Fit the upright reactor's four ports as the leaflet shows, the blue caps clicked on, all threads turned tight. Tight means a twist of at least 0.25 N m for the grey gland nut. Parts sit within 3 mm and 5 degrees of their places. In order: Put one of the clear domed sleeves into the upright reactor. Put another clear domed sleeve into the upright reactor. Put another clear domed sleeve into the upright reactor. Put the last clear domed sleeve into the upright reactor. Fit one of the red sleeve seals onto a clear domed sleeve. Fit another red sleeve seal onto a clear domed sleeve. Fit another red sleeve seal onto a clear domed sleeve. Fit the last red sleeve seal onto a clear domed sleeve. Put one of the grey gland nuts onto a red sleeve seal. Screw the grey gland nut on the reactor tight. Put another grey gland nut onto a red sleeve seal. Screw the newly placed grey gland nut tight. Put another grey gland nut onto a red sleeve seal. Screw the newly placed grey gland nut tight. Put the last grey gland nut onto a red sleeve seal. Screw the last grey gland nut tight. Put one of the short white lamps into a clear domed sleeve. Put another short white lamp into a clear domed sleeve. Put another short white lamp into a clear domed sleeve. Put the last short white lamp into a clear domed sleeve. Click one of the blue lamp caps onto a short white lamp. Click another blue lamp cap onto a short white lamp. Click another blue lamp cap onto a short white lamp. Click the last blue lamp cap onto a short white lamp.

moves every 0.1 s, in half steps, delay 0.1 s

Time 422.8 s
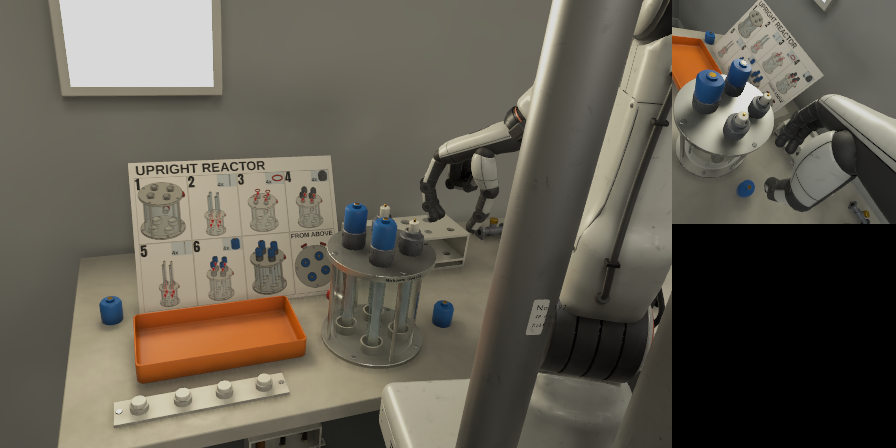C525 R565606483499600499424500565052t522530676i534603678m509603678r486557594l470555585e577501372

R514606506504508498500
R507608501
R502606499
R501600497
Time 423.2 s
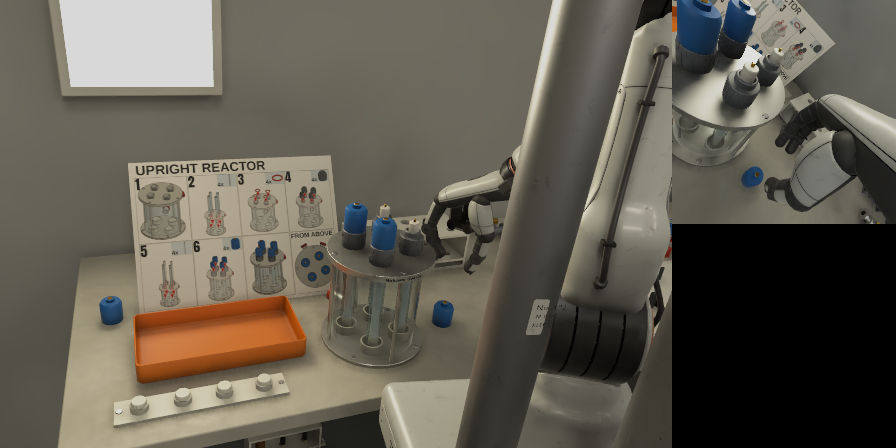C525 R568629485499600499428500569052t522530676i534603678m509603678r486557594l470555585e579500385

R500580496
R500554496
R500528496
hold
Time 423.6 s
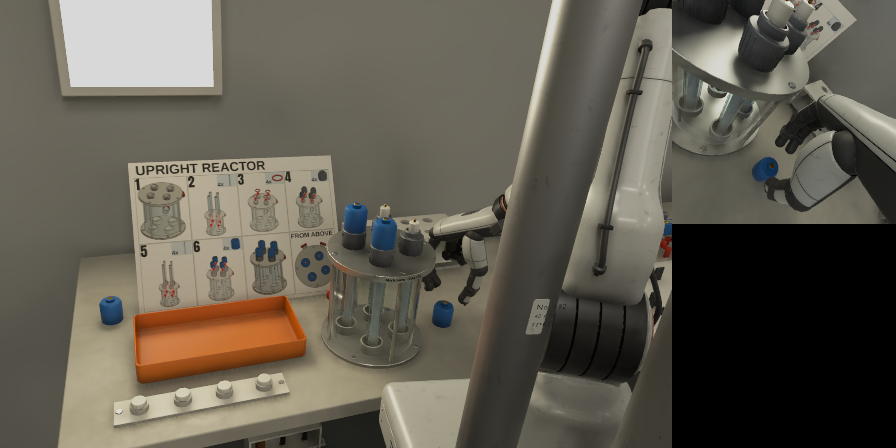C525 R568644485500600500428500569052t522530676i534603678m509603678r486557594l470555585e582502399

hold
hold
hold
R499512498
R499526498
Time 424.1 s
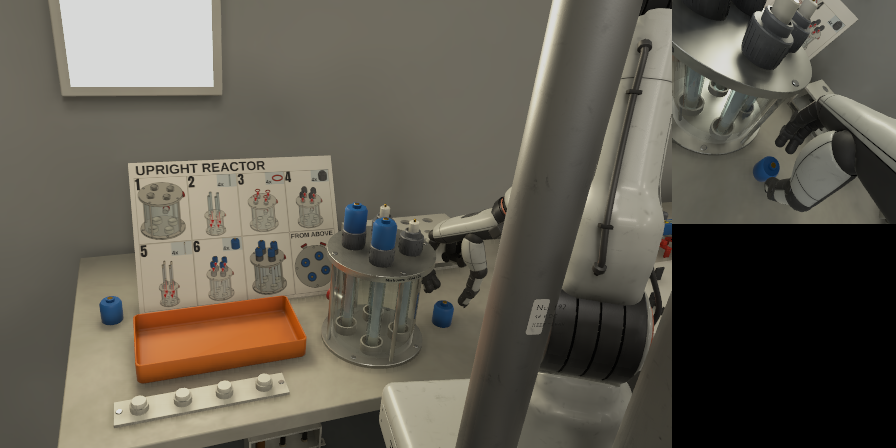C525 R568644485500600500428500569052t522530676i534603678m509603678r486557594l470555585e582502399

R499534498
R500534500500502500500
R502530499
R501524497
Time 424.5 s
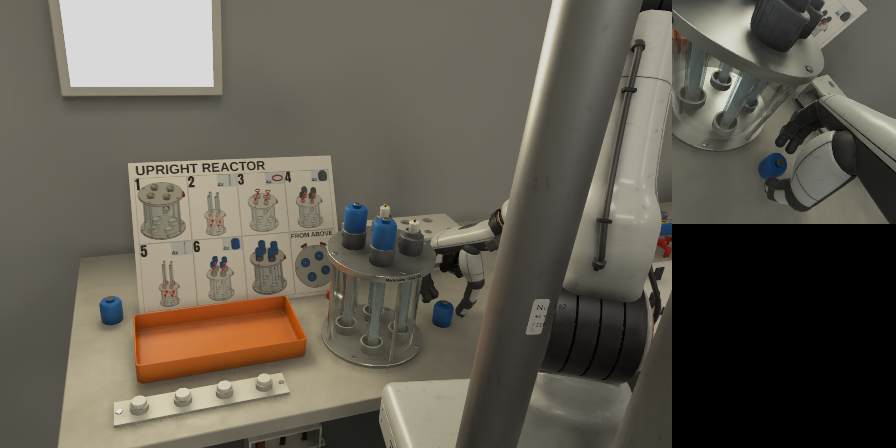C525 R567652485500600500428500570052t522530676i534603678m509603678r486557594l470555585e584505407

R501512497
hold
hold
Rt500502500i500497500m500497500
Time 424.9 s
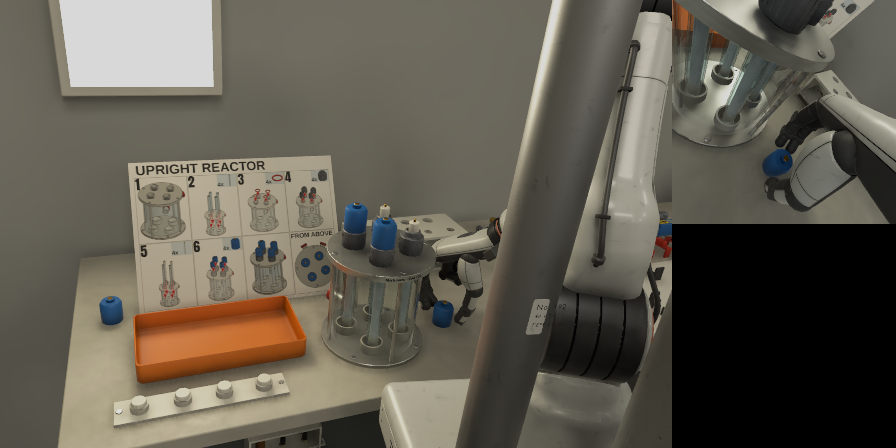C525 R568654485500600500428500570052t522530676i534603678m509603678r486557594l470555585e584505408

Rt500504500i500495500m500495500
Rt500504500i500495500
Rt500504500i500495500m500495500
Rt500503500i500495500m500495500
R500500500t499503500i500495500m500495500
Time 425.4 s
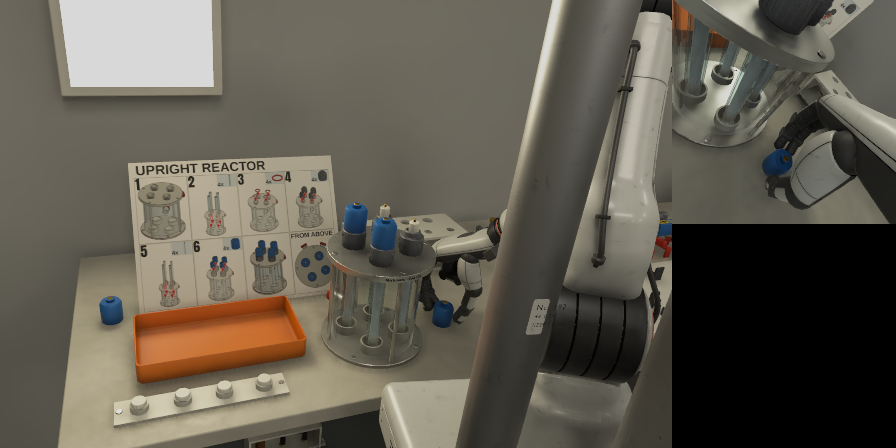C525 R568654485500600500429500570041t522535676i534596678m509597678r486557594l470555585e584505408

Rt499503500i500495500m500495500
Rt500504500i500495500m500495500
Rt500499500i500495500m499500500
Rt501508499i499497499m500497499
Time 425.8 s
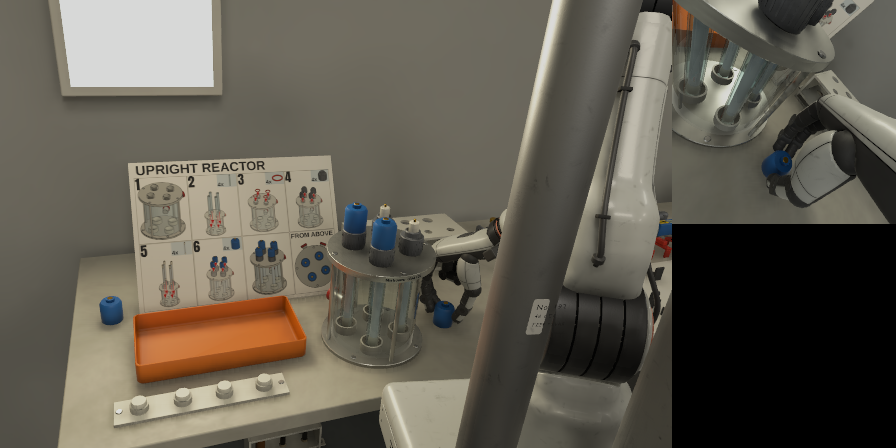C525 R568655485500600500429500570034t521536677i534592678m509592678r486557594l470555585e584505408

Rt502524494i498490497m499490496r500500496l500501497
Rt503532490i498487495m500486494l501500496
Rt503529491r500500496l501501496
Rt503530491i498484495m500485494r500500496l501501496
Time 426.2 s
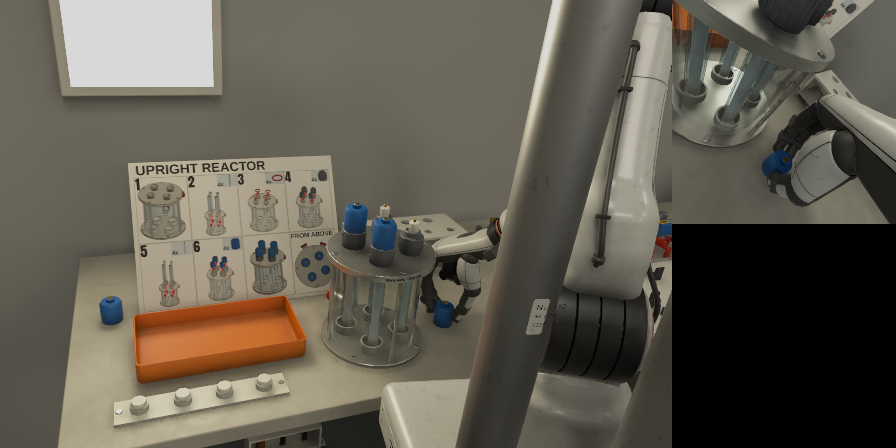C525 R568655485500600500429500570030t521540676i534591678m509591677r486557590l470556581e584505408

Ri497483495m499484494r500500496
Rt504531490r500501496l500501497
Rt504532490m499484494r500501496l500501497
R499496498t504534489i497482495m499483494r500501496l500501497
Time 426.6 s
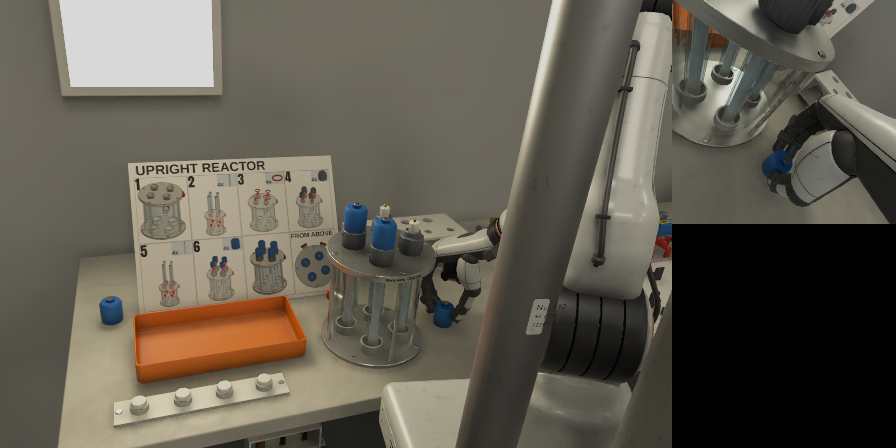C525 R568655485500600500429500570030t521539676i534590678m509591677r486557586l470557578e584505408

R499480498i498482494m499483493r500501496l500501497
R502460499t504535488l500501497
R502436499t505538486i497481493m500482492r499502498
R500418500t505540485i496480493m500481492r499502498l500501499
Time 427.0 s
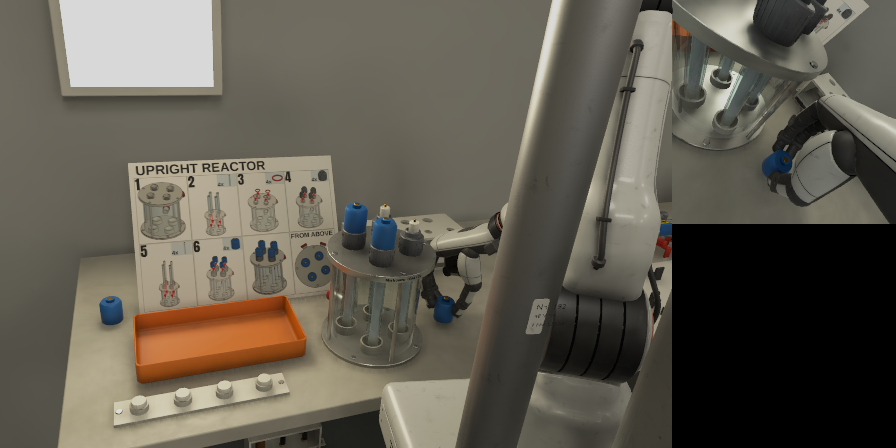C525 R568649485500600500429500570029t520539676i535589678m508590678r486559581l469559573e582503401

R500406500t506542484i496479492m500480491l500501499
R500402500m499480491r500502499
R498400501
R494400501
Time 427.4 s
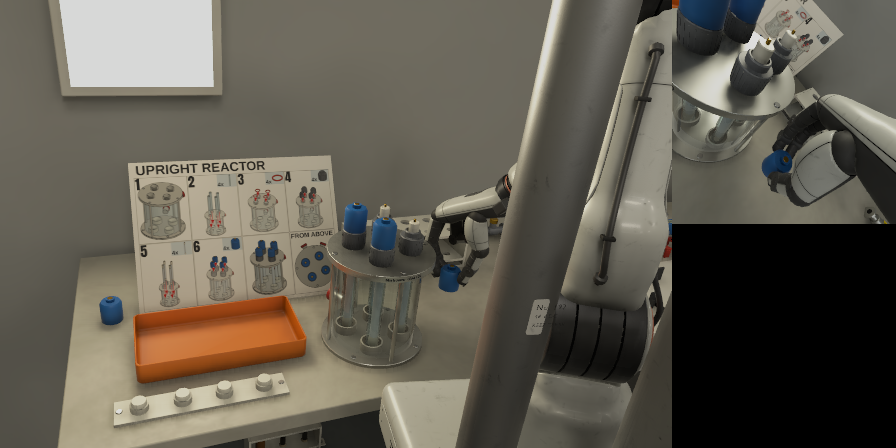C525 R567631485500600501429499570029t521540676i534590678m509590678r486560580l469560572e580500387

R483400502
R470404502
R453414501
R439422503
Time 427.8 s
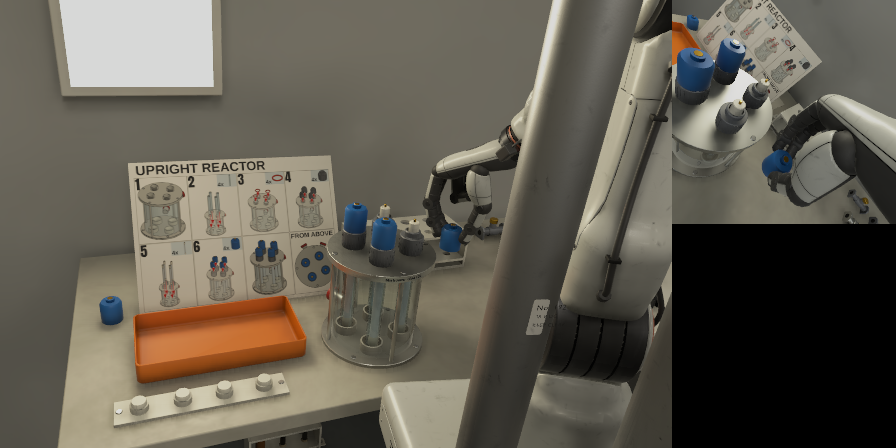C525 R562607485500600501429500570029t521540676i534590678m508590678r486561580l469560572e577501371

R426434503
R419446504
R415456504
R417462503
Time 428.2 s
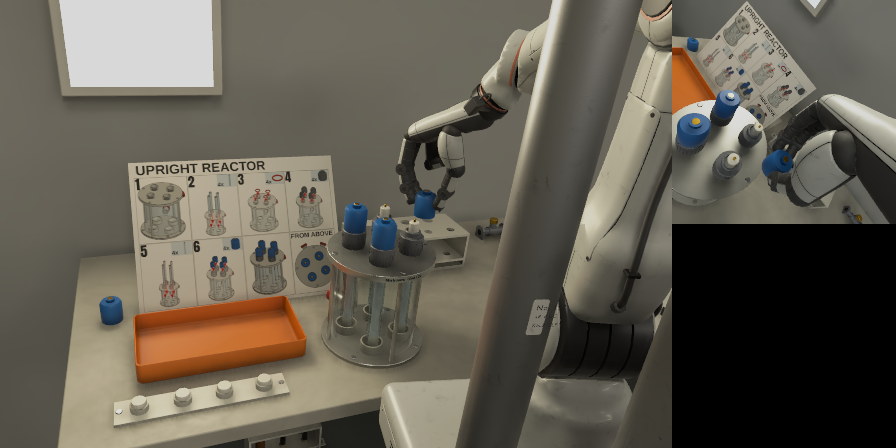C525 R548595485501600500429501570029t521540676i534590678m508590678r486561580l469560572e578501367

R435472503
R456482502
R479492499
hold
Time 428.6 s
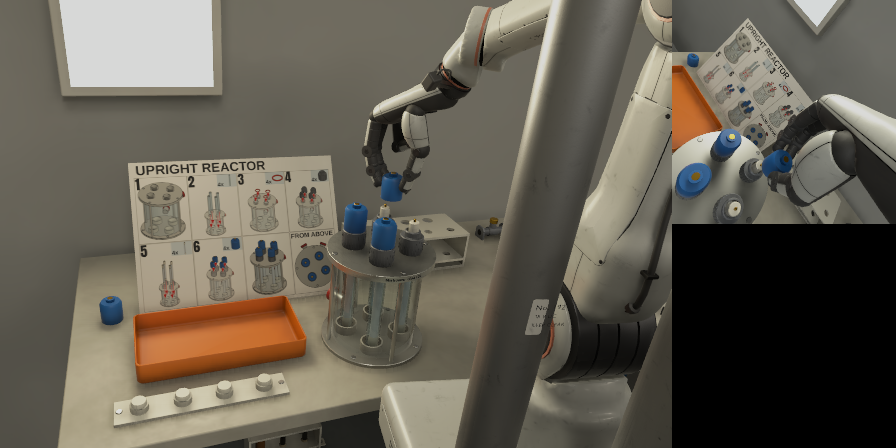C525 R533588486501600499428501570029t521540676i534590678m508590678r486561580l469560572e580501369

R502498499
hold
R501500497501500502500
R498510487
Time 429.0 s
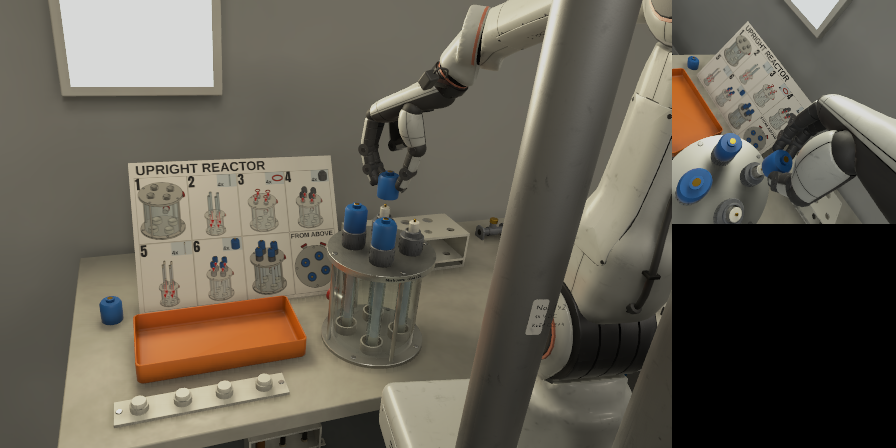C525 R532588486500600500428500570029t521540676i534590678m508590678r486561580l469560572e580501368

R497520477
R497530481
R501536493
R502534499
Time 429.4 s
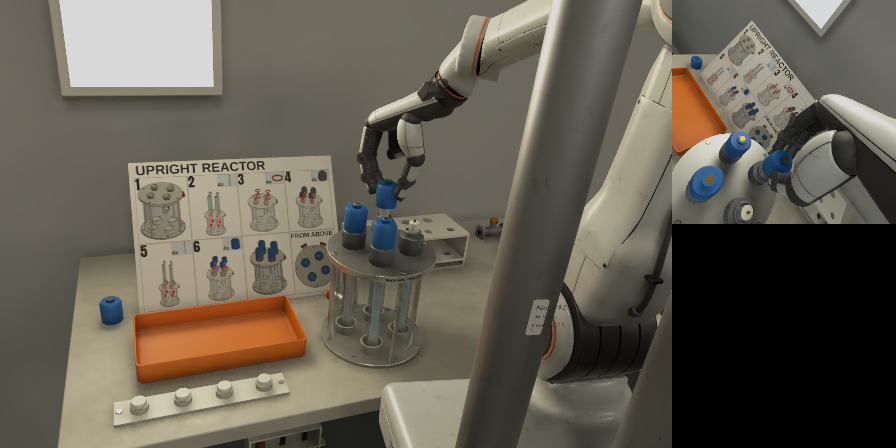C525 R532592483500600500428500570029t521540676i534590678m508590678r486561580l469560572e581501366

R502526499
R502514499
hold
hold
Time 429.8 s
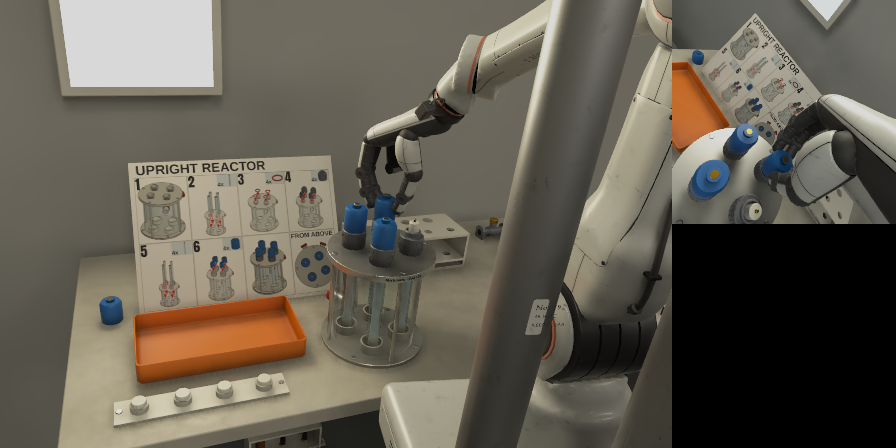C525 R532598483500600500428500570029t521540676i534590678m508590678r486561580l469560572e581501368

R500508500
R500518500
R502528499
R502534499
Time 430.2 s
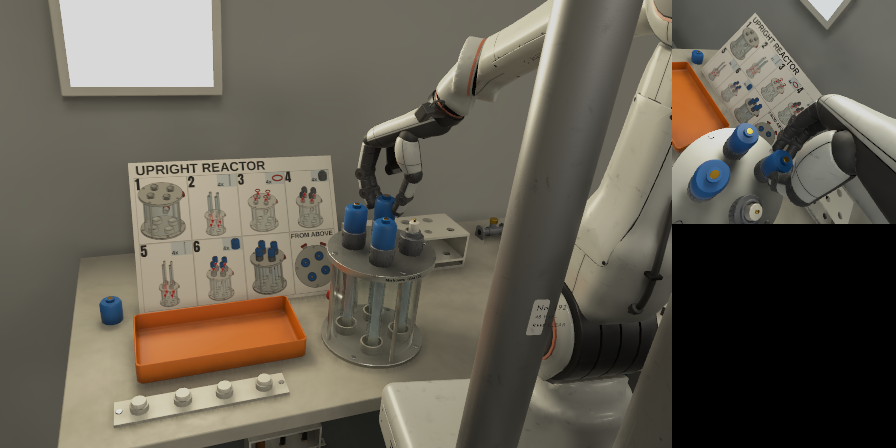C525 R532599483499600501429499570029t521540676i534589678m508590677r486561580l469560572e581501368

R502534499
hold
hold
R504522498
R504512498
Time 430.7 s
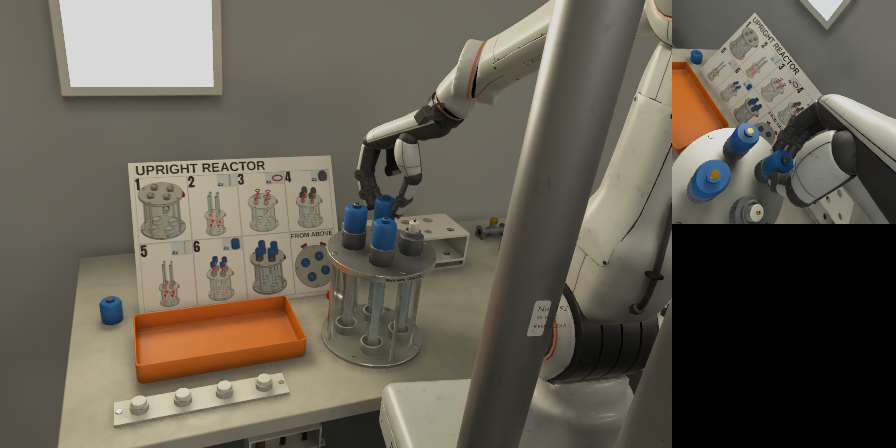C525 R532599483499600501429499570029t521539676i534589677m508589676r486561580l469560572e581501368

R504504498
R504496498
R502494499
hold
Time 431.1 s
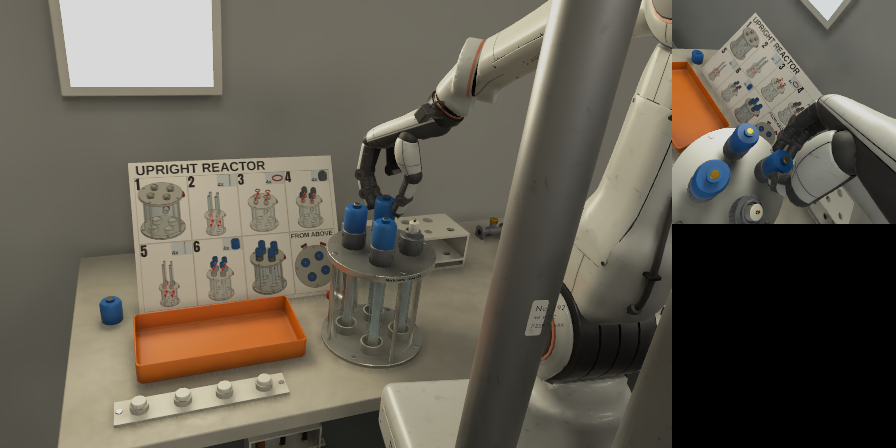C525 R532599483499600500428500570029t521539676i534589677m508589677r486561580l469560572e581501368

hold
R504498498499498498500t502522494i498490497m500490496
Rt500500499i500499500m500499500
R502500499500496500500t500499500i500501500m500501500
Rt500499500i500501500m500501500
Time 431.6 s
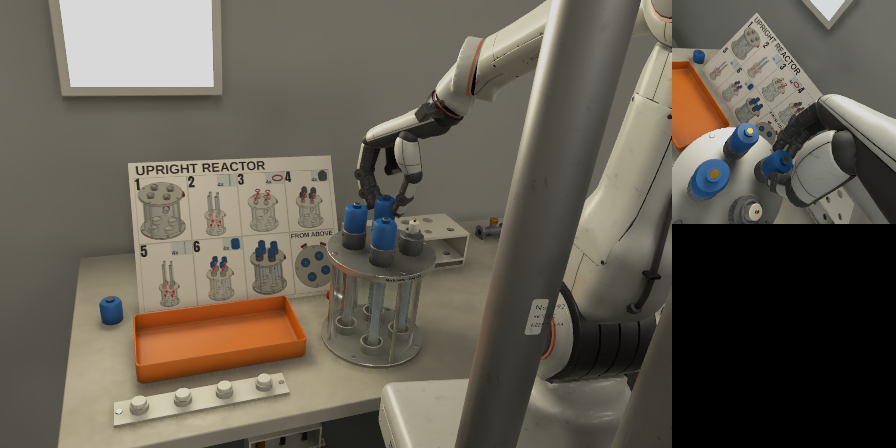C525 R532599483500600500427499569033t521537676i534591678m508591677r486561580l469560572e581501369

Rt500499500i500502500m500502500
Rt500498500i500502500m500502500
Rt500495500i500507500m500507500r500497504l501498504
Rt500497500i499507500m501508500r500498504l500498504
Rt500499500i499505500m501505500r500497509l501497508
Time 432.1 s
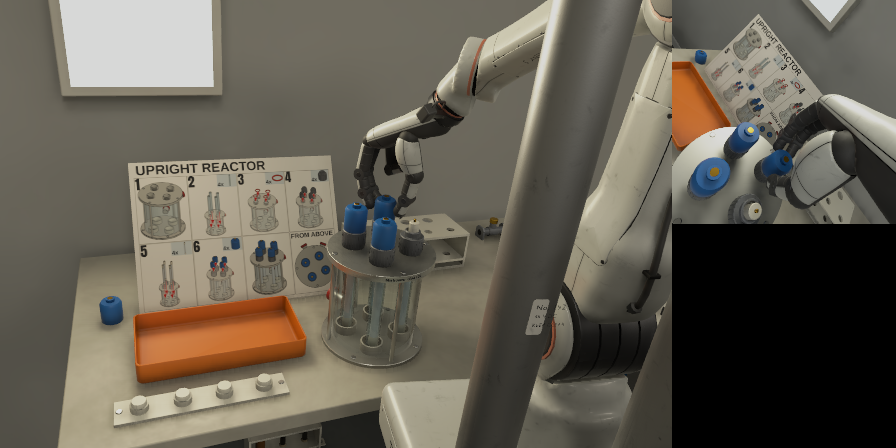C525 R532599483500600500427500568042t521533676i534596678m508596677r486559582l469558574e580501369

R502496499t500499500i500503500m500503500r500500506l500499505
R501478497500498500500t500497500i500504500m500504500r500499504l500500505
R497454499502496499500r500500503l501500502
R484430499503494496500r500500503l501500502
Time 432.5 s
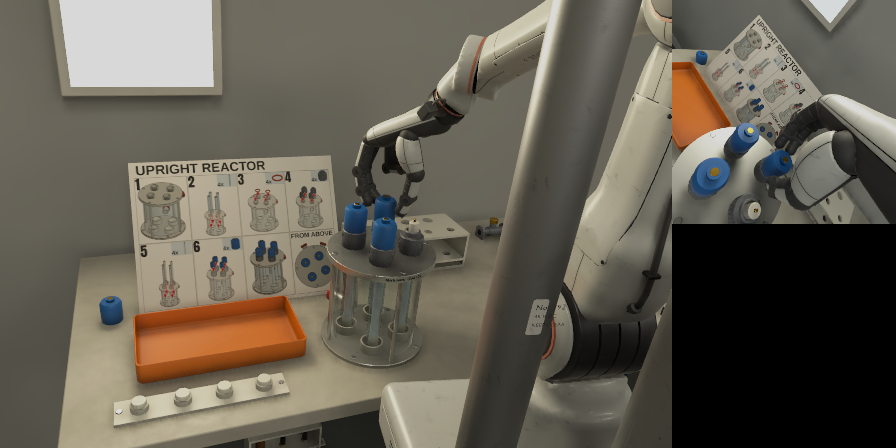C525 R532597483500600500426500568048t521532676i534601678m509601677r486558589l469557580e581501368

R467418496503492496500r500500503l501500502
R444434495503490496500r500500503l500500502
R420464493503490496500r500499502l500499502
R406500491504492498500
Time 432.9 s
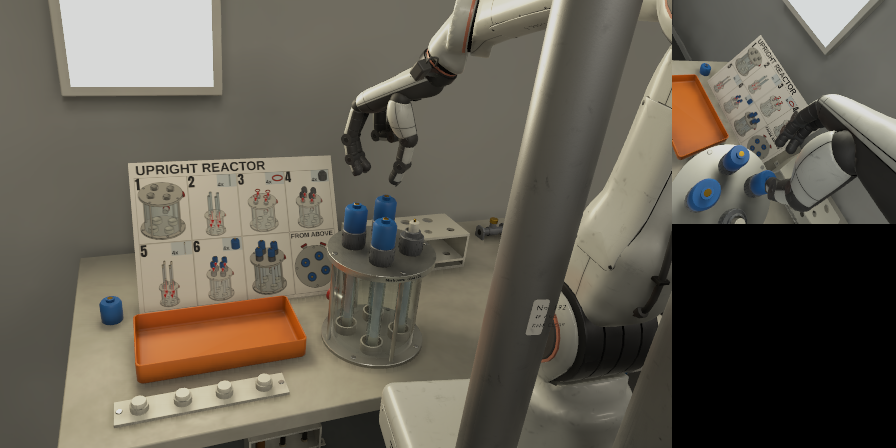C525 R524582482502600503423500563052t521530676i534603678m509603677r486558592l469557583e582501366

R403524490504492500500l501499501
R405538489504492500500
R403546490503494501500
R406548491503494501500
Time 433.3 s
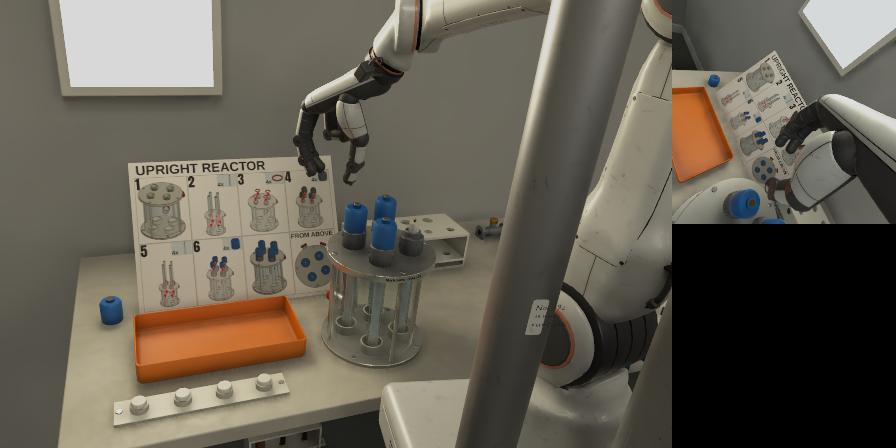C525 R501587480505600506419501558052t521530676i534603678m509603677r486557594l470555585e580500377

R408548490504494500500
R407548488505492502500
R405548489504492503500
R408546490504494503500
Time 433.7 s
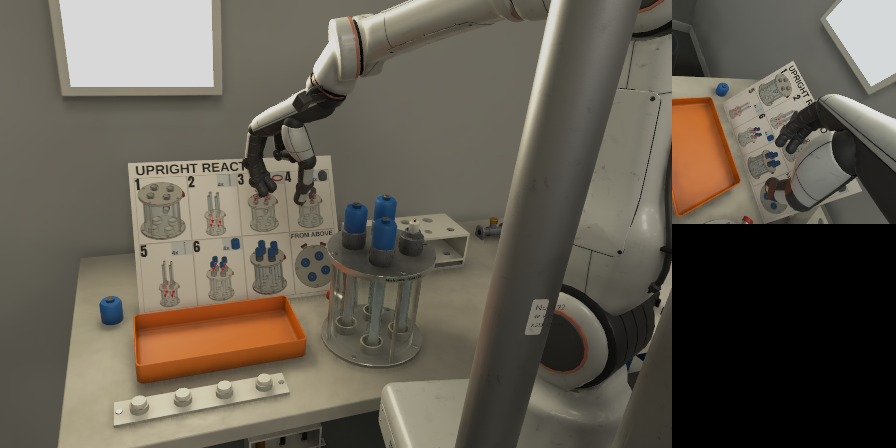C525 R482596478507599508416501554052t521530676i534603678m509603677r486557594l470555585e574500385

R408548490504494503500
R408548490504494503500
R406548491504494500500
R408546490504494500500
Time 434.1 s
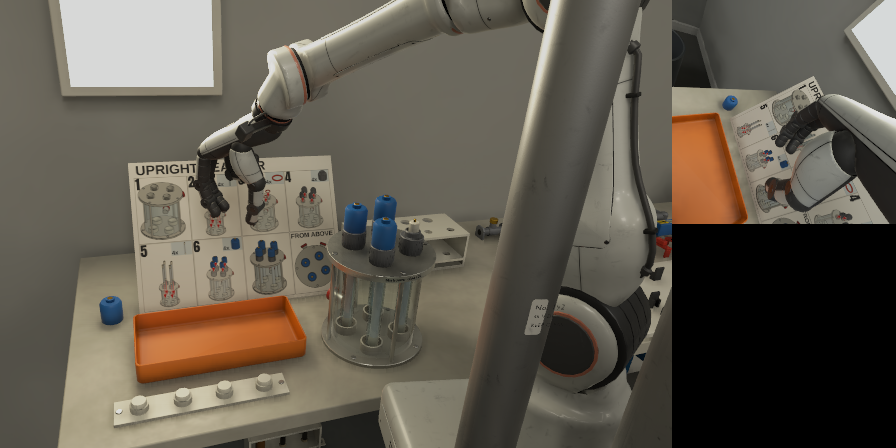C525 R462606476507599510414501550052t521530676i534603678m509603677r486557594l470555585e561503395

R408548490504492503500
R411548491504492503500
R408548490504494503500
R408546490505494502500
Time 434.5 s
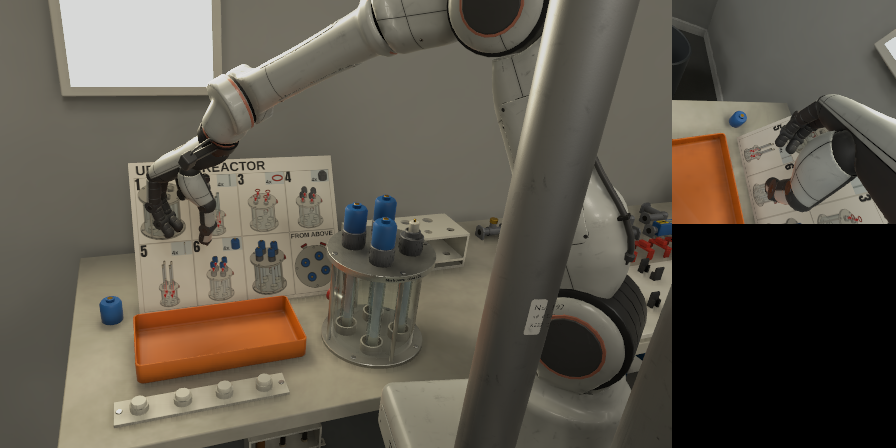C525 R441617474508599513411502546052t521530676i534603678m509603677r486557594l470555585e545510402

R410546489505494502500
R409548492504494503500
R411552491504494503500
R425560493505492502500
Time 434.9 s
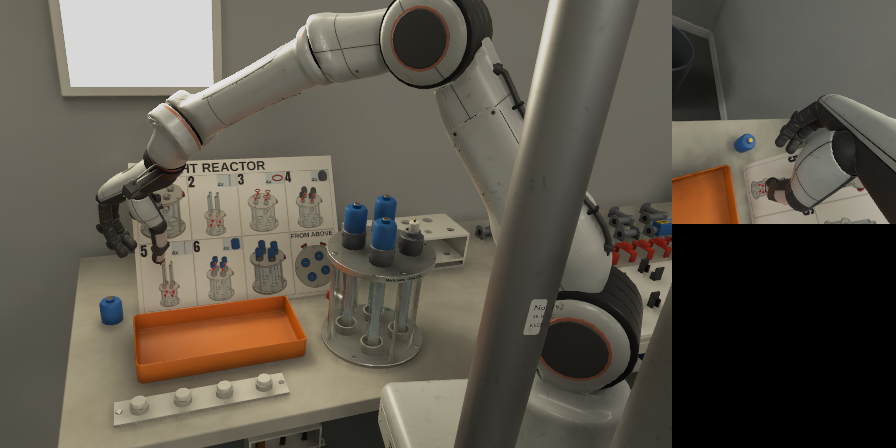C525 R420627472509598516409501542052t521530676i534603678m509603677r486557594l470555585e529520407

R441568494505492502500
R467564496
R488548499504498503500
R501524502502498504500
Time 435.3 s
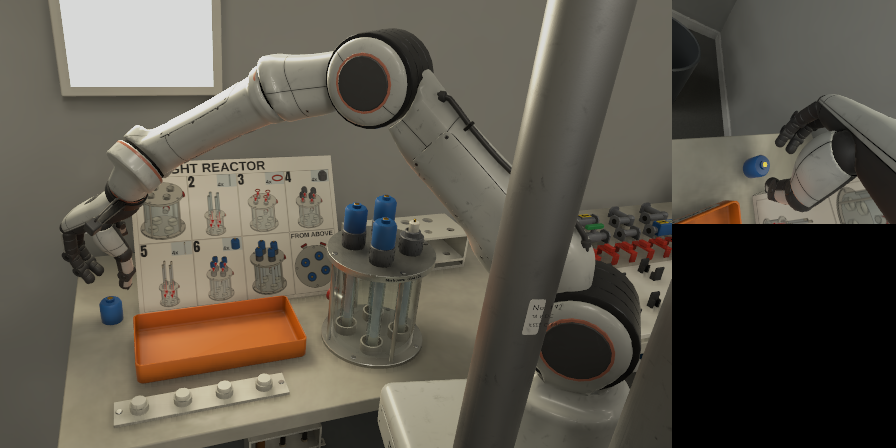C525 R406642471509598519407501538052t521530676i534603678m509603677r486557594l470555585e517533410

R504508500
hold
hold
hold
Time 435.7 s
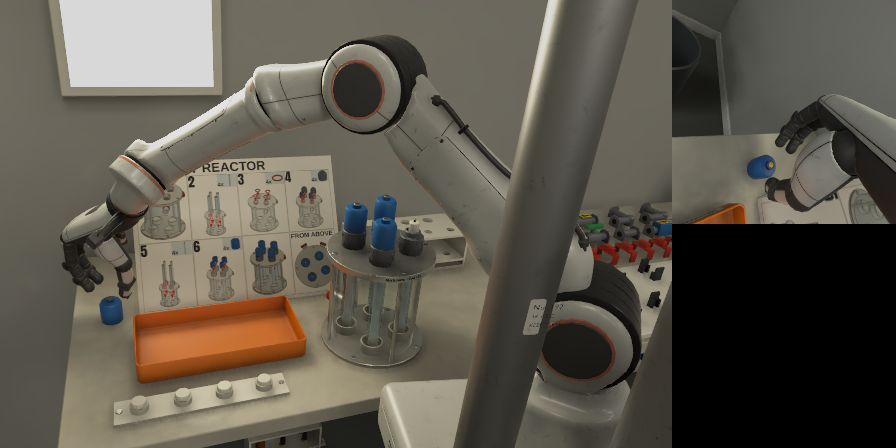C525 R406644471507598519407500537052t521530676i534603678m509603677r486557594l470555585e517533411

hold
hold
hold
R504496498
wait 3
R502512499
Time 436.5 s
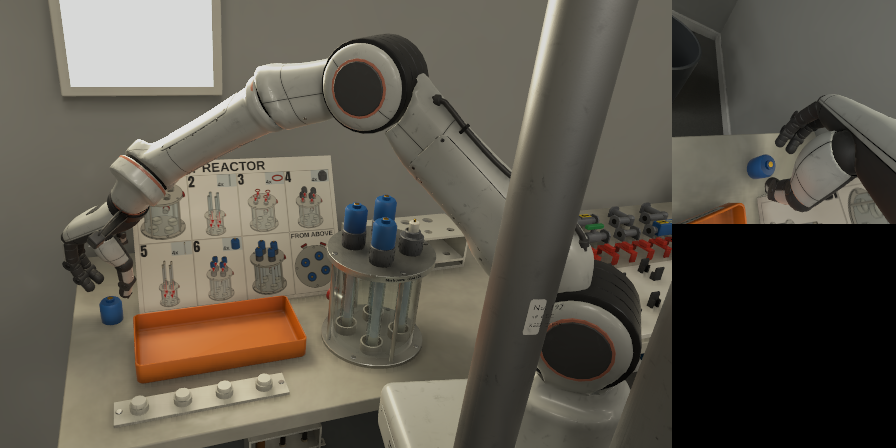C525 R406644471507598519407500537052t521530676i534603678m509603677r486557594l470555585e517532411

R502524499
R504534498
R504532498
R503532496
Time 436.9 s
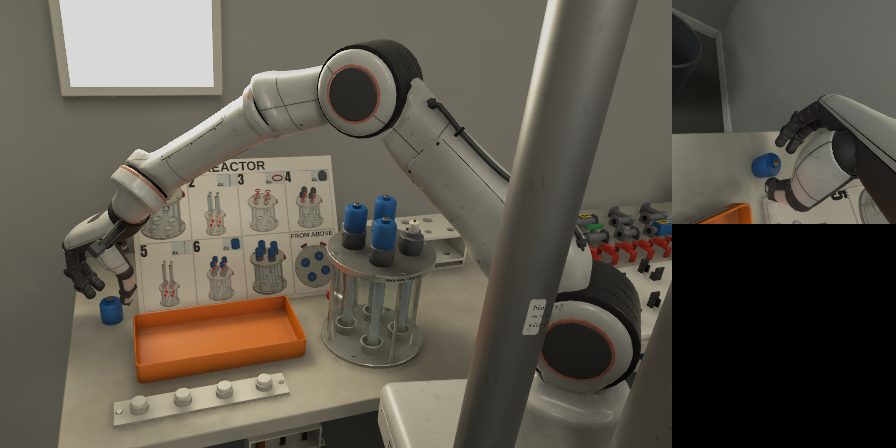C525 R406650471508598519407500537052t521530676i534603678m509603677r486557594l470555585e515535412

R501524497
R502512499
hold
hold
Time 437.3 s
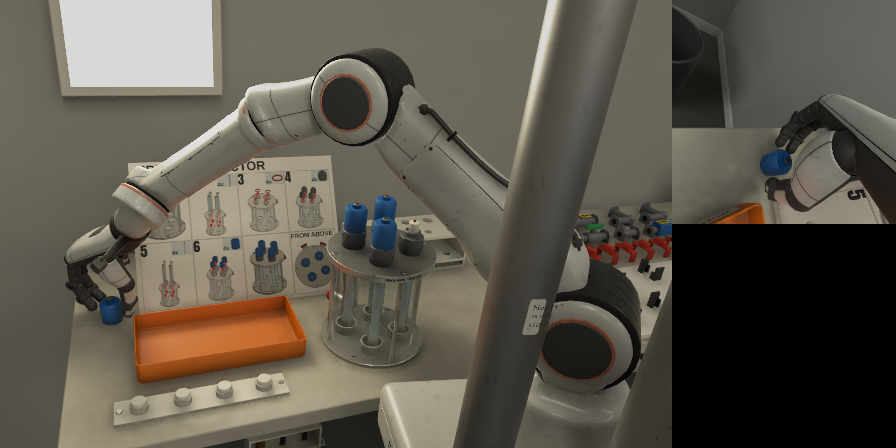C525 R406655471507598519407500537052t521530676i534603678m509603677r486557594l470555585e514537412

Rt500502500i500498500m500498500
Rt500504500i500496500m500496500
Ri500496500
Rt500504500i500496500m500496500
Rt500503500i500496500m500496500
